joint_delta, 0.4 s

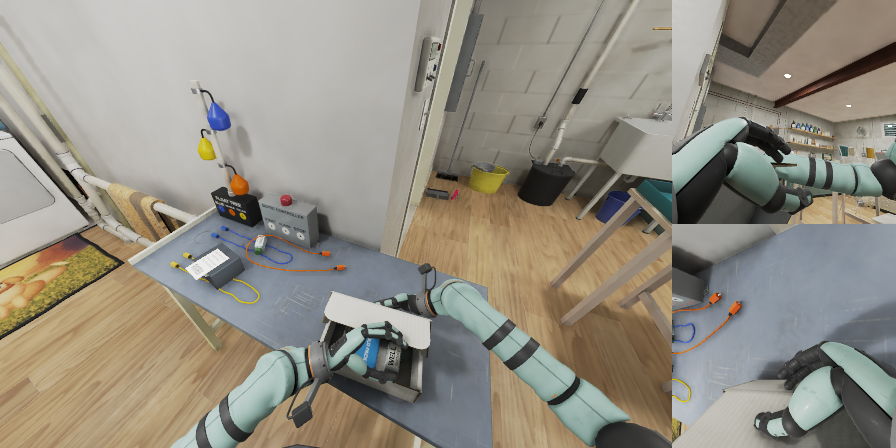R joints 31 36 -35 94 93 -66 113, 469 -61 97, -14 97 -20, 52 -10 -85, 42, tips 14 11 104, 17 67 105, 2 63 105. L joints 4 20 -39 122 98 -30 -13, 288 -71 222, -16 -96 -25, -73 28 -63, 43, tips 13 -12 105, 18 -68 106, 4 -67 105. Torso joints 285. Base. Camera 123 9 645, 78 9 -62, 11 -99 -1

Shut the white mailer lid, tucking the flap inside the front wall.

R500499499499499500500502t499500500i500500500m501503500 L469393564622035346957501t500500500i500500500m500499500 B500500500
